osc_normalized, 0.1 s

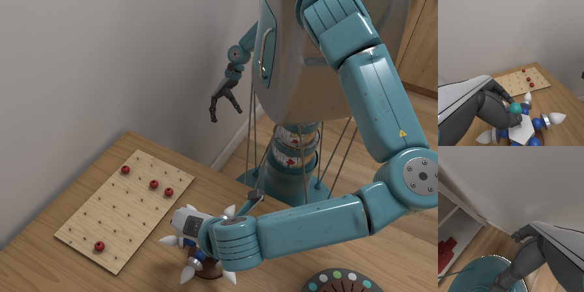R 195 -227 562, -16 77 -61, 78 -28 -56, 96, tips 15 -12 123, 21 106 124, 4 106 125. L 326 429 883, -18 -40 -90, -91 42 0, 12, tips 15 -29 124, 15 -66 125, 7 -45 63. Base. Camera 333 858 1598, -7 -67 -74, -99 10 0

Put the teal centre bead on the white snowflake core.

[0.000, 0.000, 0.000, 0.000, 0.000, 0.000, -1.00, 0.000, 0.000, 0.000, 0.000, 0.000, 0.000, 0.000, 0.000, 0.000, -0.014, 0.009, -0.005, 0.000, 0.000, 0.000, 1.00, 0.000, 0.000, 0.000, 0.000, 0.000, 0.000, 0.000, 0.000, 0.000, 0.000, 0.000, 0.000]
